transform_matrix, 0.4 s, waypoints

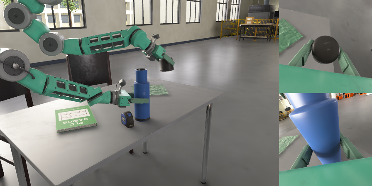R 375 368 839, 77 62 -17, 63 -78 0, 73. L 451 546 985, 50 62 -61, 80 -59 6, 71. Base. Camera 692 -605 1202, -31 90 -31, 95 32 -2
right matrix: 0.131 0.625 0.769 0.375 0.111 -0.780 0.615 0.368 0.985 0.005 -0.172 0.839; gripper: 0.073
left matrix: 0.325 0.803 0.500 0.451 0.514 -0.594 0.619 0.546 0.794 0.055 -0.605 0.985; gripper: 0.071
base: 0.000 0.000 0.000

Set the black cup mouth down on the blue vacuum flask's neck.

right matrix: 0.132 0.625 0.769 0.374 0.112 -0.780 0.615 0.368 0.985 0.005 -0.173 0.839; gripper: 0.060
left matrix: 0.285 0.803 0.523 0.400 0.504 -0.590 0.631 0.441 0.815 0.084 -0.573 1.059; gripper: 0.059
